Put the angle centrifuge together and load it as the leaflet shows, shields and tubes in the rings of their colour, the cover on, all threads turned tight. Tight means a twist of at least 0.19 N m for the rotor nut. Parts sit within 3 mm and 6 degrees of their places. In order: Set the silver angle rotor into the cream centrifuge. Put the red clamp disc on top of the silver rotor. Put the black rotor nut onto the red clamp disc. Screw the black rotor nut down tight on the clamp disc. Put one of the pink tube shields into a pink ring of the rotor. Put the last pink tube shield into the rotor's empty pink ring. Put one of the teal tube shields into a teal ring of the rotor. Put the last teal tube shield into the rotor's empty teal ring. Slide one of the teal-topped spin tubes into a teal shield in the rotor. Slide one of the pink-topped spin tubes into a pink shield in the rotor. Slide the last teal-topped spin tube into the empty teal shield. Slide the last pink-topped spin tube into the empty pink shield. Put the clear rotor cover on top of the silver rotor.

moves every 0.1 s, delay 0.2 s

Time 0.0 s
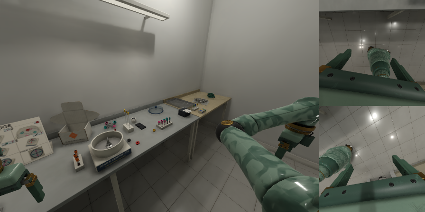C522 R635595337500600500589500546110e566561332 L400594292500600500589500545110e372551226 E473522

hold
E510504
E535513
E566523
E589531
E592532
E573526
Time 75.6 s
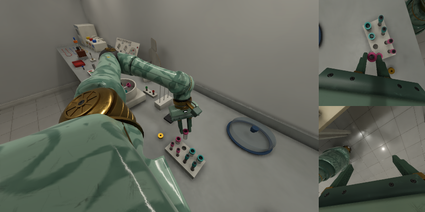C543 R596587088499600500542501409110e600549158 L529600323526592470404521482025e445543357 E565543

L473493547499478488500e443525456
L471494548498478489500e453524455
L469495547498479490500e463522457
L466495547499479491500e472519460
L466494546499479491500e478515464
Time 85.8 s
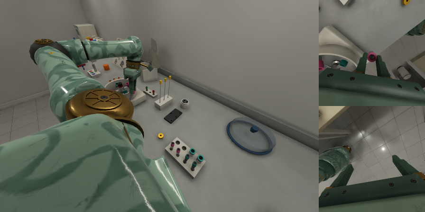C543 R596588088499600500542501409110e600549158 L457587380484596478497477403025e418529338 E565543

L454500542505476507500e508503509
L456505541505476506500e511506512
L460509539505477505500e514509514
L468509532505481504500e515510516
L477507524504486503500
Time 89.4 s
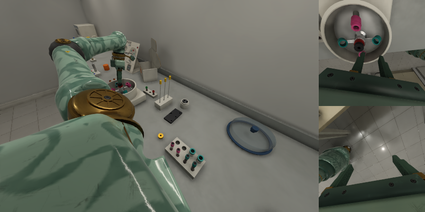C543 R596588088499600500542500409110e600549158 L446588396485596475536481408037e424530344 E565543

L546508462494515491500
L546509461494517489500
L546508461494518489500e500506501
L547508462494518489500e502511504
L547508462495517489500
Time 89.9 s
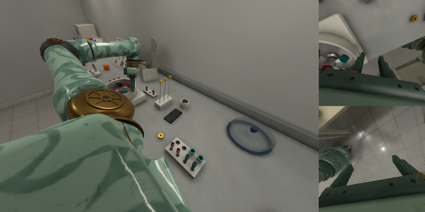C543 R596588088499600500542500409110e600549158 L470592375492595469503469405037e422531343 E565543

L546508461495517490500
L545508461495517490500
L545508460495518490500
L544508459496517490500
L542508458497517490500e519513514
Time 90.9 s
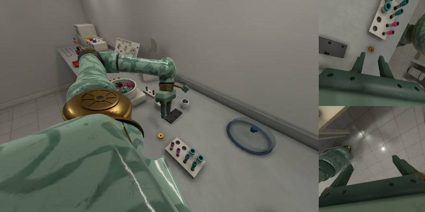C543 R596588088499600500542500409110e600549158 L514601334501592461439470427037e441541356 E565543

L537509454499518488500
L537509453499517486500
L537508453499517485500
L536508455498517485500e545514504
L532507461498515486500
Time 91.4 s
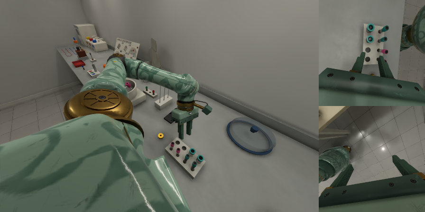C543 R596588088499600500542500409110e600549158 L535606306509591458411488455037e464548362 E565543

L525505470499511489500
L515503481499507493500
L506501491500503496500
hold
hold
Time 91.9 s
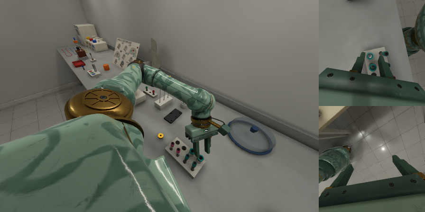C543 R596588088499600500542500409110e600549158 L544609295514588456405500469037e478553362 E565543

hold
L500510501
L501519501499500500500
L501521500
L500519501
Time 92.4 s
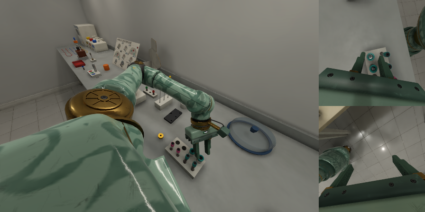C543 R596588088499600500542500409110e600549158 L545613295515588455405500469037e478555362 E565543

L499512500
L499506500500500500484
L500502500
L500501500
hold
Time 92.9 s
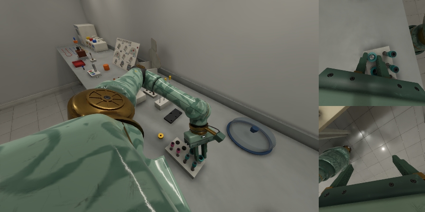C543 R596588088499600500542500409110e600549158 L545619296515588455405500469025e478558361 E565543

L500499500500500500494
L500487500
L500473501
L497464503
L493461507500497501500
L484468517500488506500
L475478528500478510500
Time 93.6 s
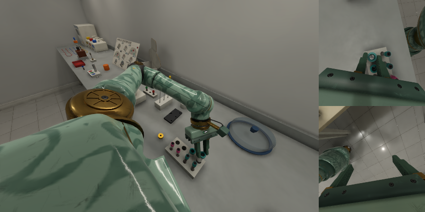C543 R596588088499600500542500409110e600549158 L543605297515588455405500467025e475551362 E565543

L468484534500473512500
L465487537500472513500
L464488539500472513500
L464489538500472513500
L465489537500471512500
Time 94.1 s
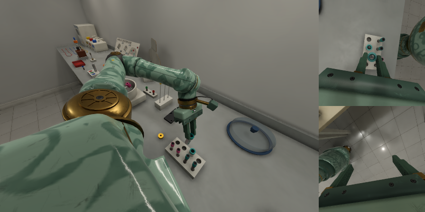C543 R596588088499600500542501409110e600549158 L527595315516591463433483428025e450542359 E565543

L465489536500470511500e458493479
L465489535500471510500
L466489535499470510500
L465489535499470510500
L464490535499471509500
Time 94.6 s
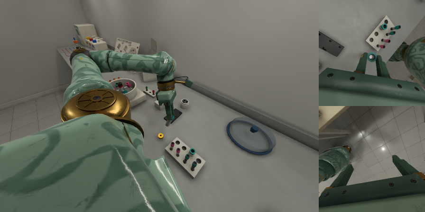C543 R596588088499600500542500409110e600549158 L511590333517594470478474406025e427538348 E565543

L463490536500470509500e477489477
L461490537500470509500e480490478
L462491537500470508500e484489480
L463493536500470507500e486488481
L462493537500469506500e489488483
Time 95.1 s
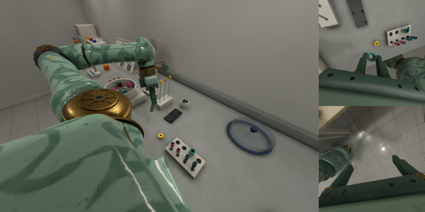C543 R596588088499600500542500409110e600549158 L491584352516596478536473410025e415532335 E565543

L461493538501469505500e491488485
L461494538501470505500e494488488
L462496537501470506500e498489493
L463498536501469506500e500490496
L465500534501469505500e501491498
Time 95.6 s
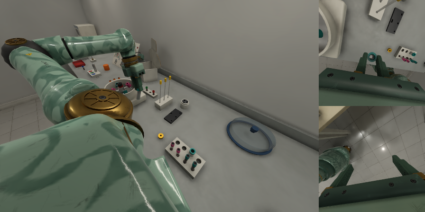C543 R596588088499600500542500409110e600549158 L471581372517598487581479445025e411525328 E565543

L465503534501470504500e503494502
L465506535501470503500e504497504
L467510534501469503500e505499507
L470514532501469502500e505502508
L473515529501470502500
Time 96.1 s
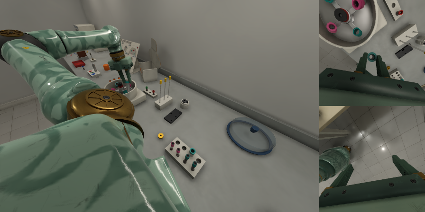C543 R596588088499600500542501409110e600549158 L452582391514599496599486498025e412523329 E565543

L475515526501472502500
L481513521501478501500
L486510515501485501500
L493505508501492501500
hold
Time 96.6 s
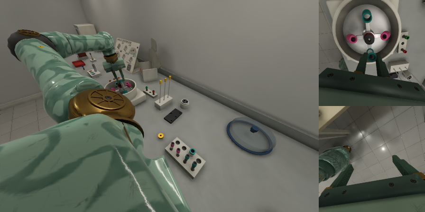C543 R596588088499600500542500409110e600549158 L440589405513599503588488545025e415524334 E565543

hold
L500500499500500500500
L500501499
L501505497
L503510494499500500500
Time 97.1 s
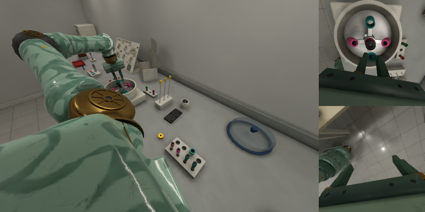C543 R596588088499600500542500409110e600549158 L439590406511599504586488549025e416524334 E565543

L504512494
L504512494
L505512494500499500500
L506514494500498500500
L507514494500498500500
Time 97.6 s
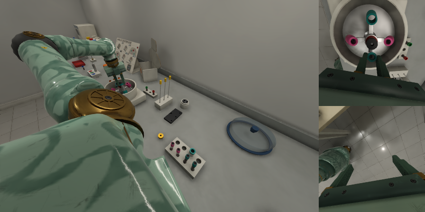C543 R596588088499600500542500409110e600549158 L440596403511599503586489549025e415525334 E565543

L506513494e498506499
L504509496500499499500
L502506497
hold
hold
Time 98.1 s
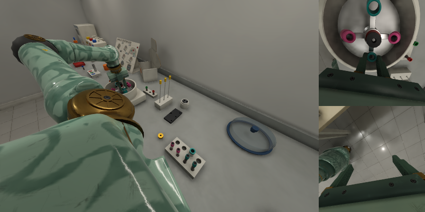C543 R596587088499600500542500409110e600549158 L443602400512599503585488552025e414526333 E565543

L500500500
hold
L500500500500500501512
hold
L500500500500500500500
hold
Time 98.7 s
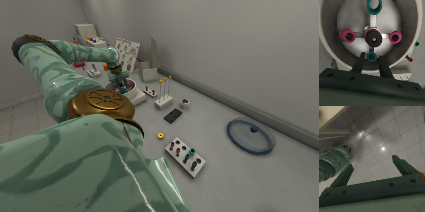C543 R596587088499600500542500409110e600549158 L444603400511599503585489552037e414526333 E565543

L499497500
L498488502500501500500
L499480501499502501500
L513484487497505502500
L530494471496509503500
L539500463495510503500e502491499
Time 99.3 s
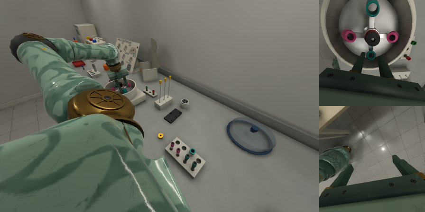C543 R596587088499600500542500409110e600549158 L444597400510599502586490550037e415523333 E565543

L541502461495510503500e503494502
L543503461496513502500e505496505
L543504462496516501500e507499508
L544506463497517500500e509502511
L544507463497517499500e511506514
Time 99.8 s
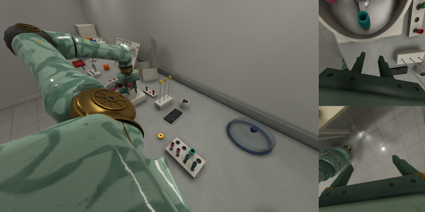C543 R596588088499600500542500409110e600549158 L465598380504600493595498531037e417520334 E565543

L543506462497516499500e512508516
L542507462498516499500e515510518
L541508462499516499500e518512520
L541508462501516499500e521515522
L540508461502516499500e525519524
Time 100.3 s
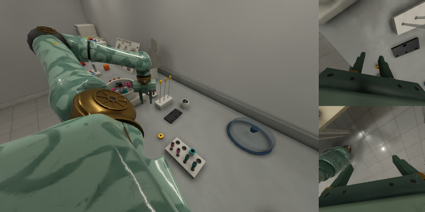C543 R596588088499600500542500409110e600549158 L488601360501599489600499500037e425524343 E565543

L539508460501515498500e528523524
L538508460501515498500
L537507460502515499500
L537506459502513499500
L536505458502510499500
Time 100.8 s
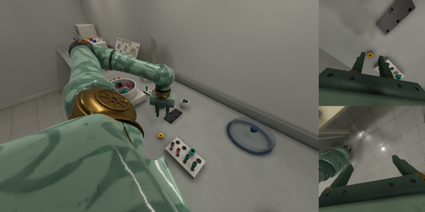C543 R596587088499600500542500409110e600549158 L509606338500600492596498471037e442538356 E565543

L535504457502508499500
L535502457503507499500e564535506
L533502458503507499500
L530502460502507499500
L524502468501506500500
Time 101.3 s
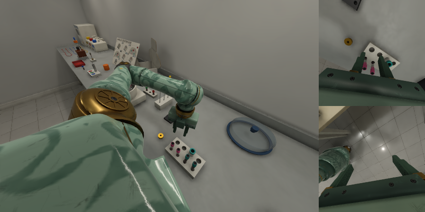C543 R596588088499600500542500409110e600549158 L530609313500600498588500453037e475559361 E565543

L517501478501504500500
L508500488
L502500496500501499500
hold
hold
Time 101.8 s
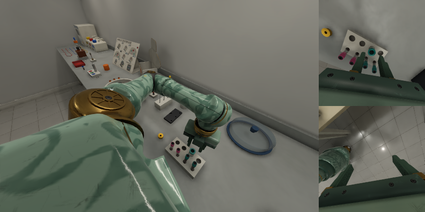C543 R596588088499600500542500409110e600549158 L538609303499600500585501447037e492563358 E565543

L499509500
L498518500
L498520500
L499518501
L500512500
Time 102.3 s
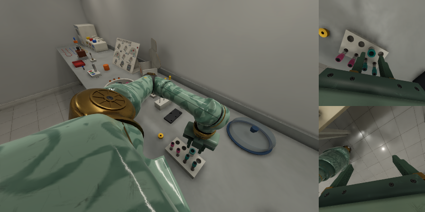C543 R596588088499600500542500409110e600549158 L538614303500600500585500447037e490567357 E565543

L499506500500500500484
L499502500
hold
hold
L500498500
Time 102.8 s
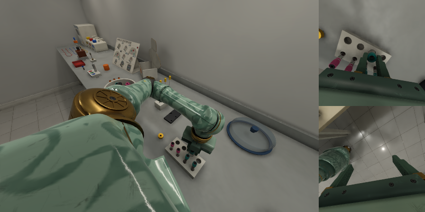C543 R596588088499600500542500409110e600549158 L538619303500600500585500447025e489569356 E565543

L500486500500500500495
L499474502e503486504
L495469511500498499500e491482508
L491470523500497498500
L486475536500495496500
L481480545501494495500
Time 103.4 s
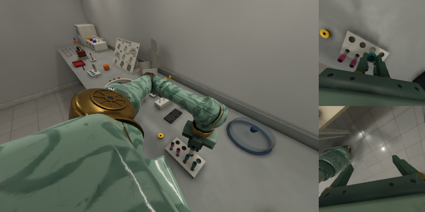C543 R596588088499600500542501409110e600549158 L536606308502600500586499449025e485561360 E565543

L476483549501494496500
L473485548501494497500
L469487547503492498500
L465489546505490500500
L463490546505489501500
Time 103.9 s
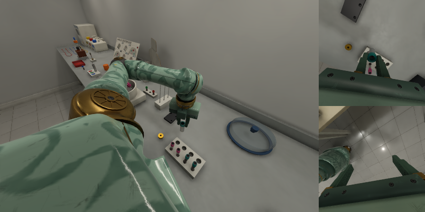C543 R596588088499600500542501409110e600549158 L525598331509600501591492458025e451544359 E565543

L462491545505489502500
L461492543505490502500
L460492543505490502500e466478474
L460492542505490502500e470484475
L460492542504490502500e477489478
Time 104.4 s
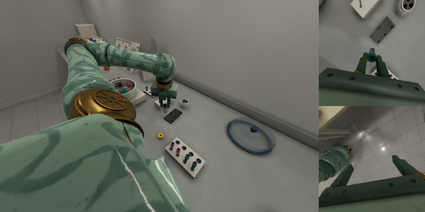C543 R596588088499600500542500409110e600549158 L505593355506599511597497477025e428527347 E565543

L459492542504490502500e481492480
L459492542505489502500e485494483
L459492542505489502500e488495486
L459492541505489503500e492497490
L459491541505488503500e495498493
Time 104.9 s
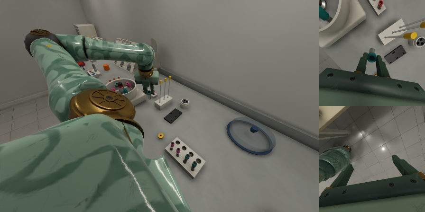C543 R596588088499600500542500409110e600549158 L483589379500598520600500496025e418523336 E565543

L458492542505488503500e497500496
L458492541505488503500e499500499
L457492540506487503500e500501501
L457494539507486503500e502504504
L455497537507485504500
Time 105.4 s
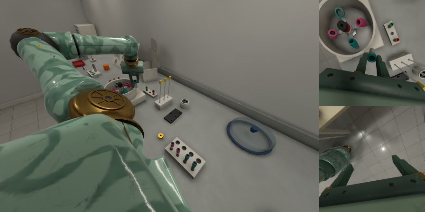C543 R596588088499600500542500409110e600549158 L460585401491596527598504518025e416523334 E565543

L454504529508486506500
L454511519508488508500
L463515506508490508500
L475515497506491507500e496500495
L488510496504495504500
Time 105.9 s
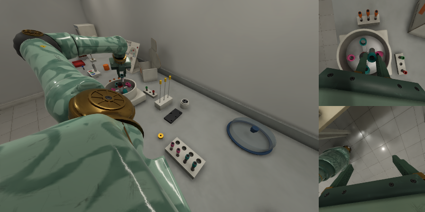C543 R596588088499600500542500409110e600549158 L435587416474590535590510543025e416523334 E565543

hold
hold
hold
hold
L499505501500500501500
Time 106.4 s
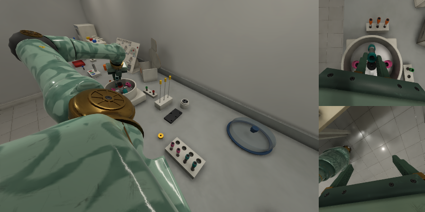C543 R596588088499600500542500409110e600549158 L430591415467587537586512549025e415524333 E565543

L497511503
L495512505
L494512505
L495513505
L495514506
L494514506
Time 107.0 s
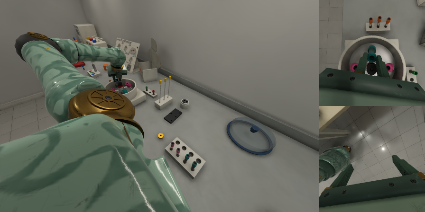C543 R596588088499600500542500409110e600549158 L428597417466587537586512549025e416526336 E565543

L494513506
L496510504
L498505502
L499502500
hold
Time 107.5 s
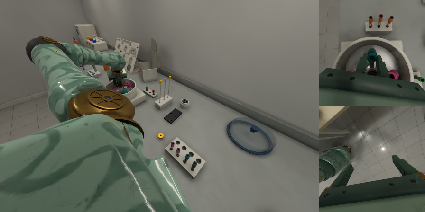C543 R596588088499600500542500409110e600549158 L426603420466586537586512549025e418528338 E565543

hold
L500499500500500500512
hold
hold
hold
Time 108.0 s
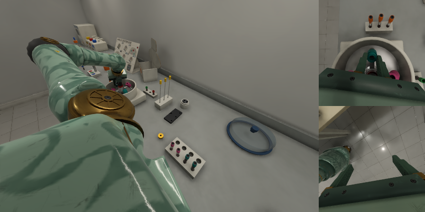C543 R596588088499600500542500409110e600549158 L425603420466586537586513549037e418528338 E565543

L501498499
L505488496
L511478492499502501500e495495493
L519475493494511503500
L525476497489520504500
L529478499486525505500
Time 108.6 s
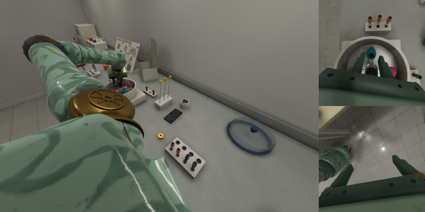C543 R596588088499600500542500409110e600549158 L429597418466587537588514546037e417526336 E565543

L531479497486526506500
L534483489486527506500
L536489481486527506497e505500505
L533495475486527505500e502503503
L529500473487527503500
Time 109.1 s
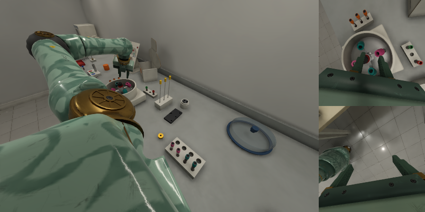C543 R596588088499600500542500409110e600549158 L446586414473592529595529495035e420525340 E565543

L526504472487528501500
L524506470487528500500
L524508467487528501500
L526510464487528501500e498506500
L526511461487528500500
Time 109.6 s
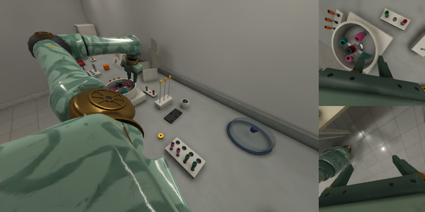C543 R596588088499600500542500409110e600549158 L461587399482597518576526441034e420525339 E565543

L527512458487528500500
L526513458487528501500
L526513458487528501497e508507509
L526512459487528501500e510509511
L525511461487528501500e512509513
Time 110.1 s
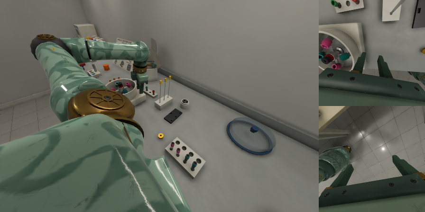C543 R596588088499600500542500409110e600549158 L477594375486599503528506404031e421528341 E565543

L525511461487528500500e514509514
L526510461487528499500e516509515
L528509459488528497500e520513516
L529509459489528495500
L529508460489528494500
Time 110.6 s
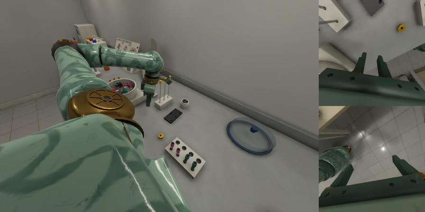C543 R596588088499600500542500409110e600549158 L490599356484598489480486403031e430534349 E565543

L529508461489528494500
L529506463489528494500
L527505465489528494500
L526504466489528494500
L525504467489528494500
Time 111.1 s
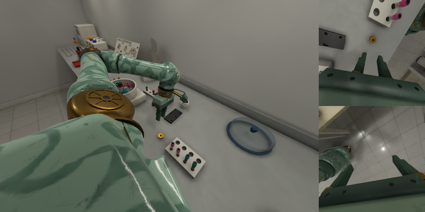C543 R596588088499600500542500409110e600549158 L507604332484596477428473436031e445541357 E565543

L523503468489528494500
L522502468489529494500
L525502464489528492500
L528501459488527491500
L526500458488527491500
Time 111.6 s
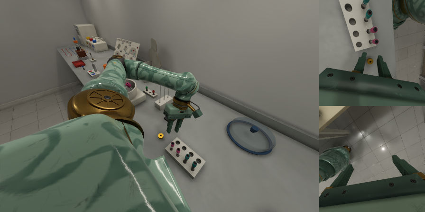C543 R596588088499600500542500409110e600549158 L519605316480593468405474484031e466551362 E565543

L524499459489527491500e545517496
L522498462489526491500e541515494
L520497466489524491500
L515498473491519493500
L510499481494513495500
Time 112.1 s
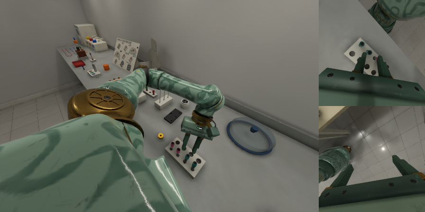C543 R596588088499600500542500409110e600549158 L533605293475588459409494542031e489560359 E565543

L505499490497506497500
hold
L500500500500500500500
hold
L499501501
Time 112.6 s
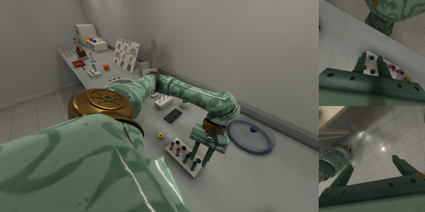C543 R596588088499600500542500409110e600549158 L536605287474587457415500553031e495563357 E565543

L499509502
L498518503
L498520502
L499517501
L500512500
